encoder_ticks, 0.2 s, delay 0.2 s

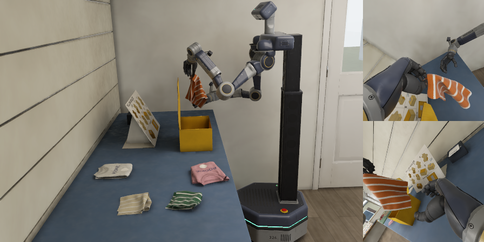R joints 50 10 -46 76 99 -66 -8, 484 -58 151, -12 99 -3, 99 12 0, 60, tips 15 9 124, 21 84 125, 4 84 125, -13 85 122, -28 86 110. L joints 30 64 -31 86 82 -99 -34, 514 114 367, 7 -23 -97, -28 93 -24, 1, tips 16 -42 122, 21 -58 125, 4 -57 124, -12 -54 121, -28 -56 109. Torso joints 637. Base. Camera 270 2323 728, 14 -95 -29, -99 -13 -4
2618,2165,1529,2911,3175,1301,1954,60,15,9,124,21,84,125,4,84,125,-13,85,122,-28,86,110,2386,2777,1696,3026,2983,924,1665,1,16,-42,122,21,-58,125,4,-57,124,-12,-54,121,-28,-56,109,637,0,0,2048

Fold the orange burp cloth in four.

2618,2165,1529,2911,3175,1300,1954,60,15,9,124,21,84,125,4,84,125,-13,84,122,-28,86,110,2386,2777,1696,3025,2983,924,1665,0,16,-46,120,21,-53,123,4,-56,124,-12,-54,121,-27,-56,109,637,0,0,2048
